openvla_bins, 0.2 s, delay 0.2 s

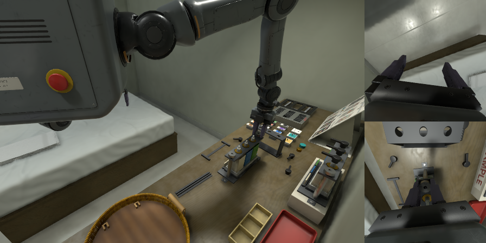R 368 55 836, 2 86 51, 71 35 -61, 27. L -371 -101 1004, 1 86 51, -99 8 -11, 94. Base. Camera 1423, -1 -86 -51

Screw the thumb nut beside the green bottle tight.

128 128 128 130 197 169 0 128 128 128 128 128 128 255 128 128 128
